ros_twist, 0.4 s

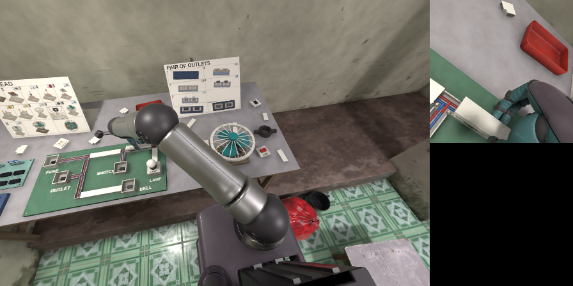R 556 438 867, -21 -1 -98, 98 1 -21, 21, tips 15 26 124, 24 63 125, 7 62 125, -10 43 56, -22 42 51. Base. Camera 12 142 1607, 54 -11 -84, -20 -98 0

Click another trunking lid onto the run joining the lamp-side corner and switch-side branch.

twist: {linear: {x: -0.007, y: -0.001, z: -0.008}, angular: {x: -0.01, y: -0.02, z: 0.00}}
gripper: {position: 0.006}
thumb: {thumb_x: 0.000, thumb_y: 0.000, thumb_z: 0.000}
index: {index_x: 0.000, index_y: 0.000, index_z: 0.000}
middle: {middle_x: 0.000, middle_y: 0.000, middle_z: 0.000}
ring: {ring_x: 0.000, ring_y: 0.000, ring_z: 0.000}
little: {little_x: 0.000, little_y: 0.000, little_z: 0.000}
cmd_vel: {linear: {x: 0.000, y: 0.000}, angular: {z: 0.000}}
